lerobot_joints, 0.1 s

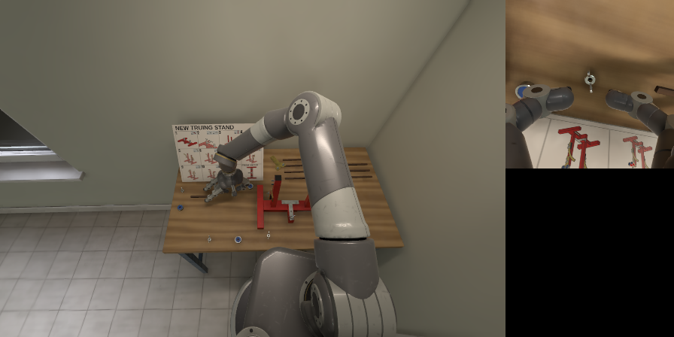R joints -14 69 37 95 -75 45 -40, 466 373 46, 0 0 -100, -42 91 0, 34, tips 0 -30 158, 30 125 157, 0 28 160, -30 124 157. Torso joints 974. Base. Camera 8 171 981, 54 12 -83, 22 -98 0
{"j1.pos": -14.4, "j2.pos": 69.3, "j3.pos": 36.9, "j4.pos": 95.4, "j5.pos": -75.1, "j6.pos": 45.2, "j7.pos": -40.3, "grip.pos": 22, "thumb_x.pos": 0.0, "thumb_y.pos": -29.6, "thumb_z.pos": 158.1, "index_x.pos": 30.3, "index_y.pos": 124.8, "index_z.pos": 156.6, "middle_x.pos": 0.0, "middle_y.pos": 27.6, "middle_z.pos": 160.4, "ring_x.pos": -30.3, "ring_y.pos": 124.5, "ring_z.pos": 157.1, "t1.pos": 974.4, "forward.pos": 0.0, "left.pos": 0.0, "turn_left.pos": 0.0}

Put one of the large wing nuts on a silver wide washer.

{"j1.pos": -15.5, "j2.pos": 71.7, "j3.pos": 35.4, "j4.pos": 93.9, "j5.pos": -75.9, "j6.pos": 43.6, "j7.pos": -38.5, "grip.pos": 15, "thumb_x.pos": 0.0, "thumb_y.pos": -23.6, "thumb_z.pos": 158.1, "index_x.pos": 30.3, "index_y.pos": 124.1, "index_z.pos": 157.5, "middle_x.pos": 0.0, "middle_y.pos": 23.4, "middle_z.pos": 160.4, "ring_x.pos": -30.3, "ring_y.pos": 124.5, "ring_z.pos": 157.0, "t1.pos": 974.3, "forward.pos": 0.1, "left.pos": 0.0, "turn_left.pos": 0.0}
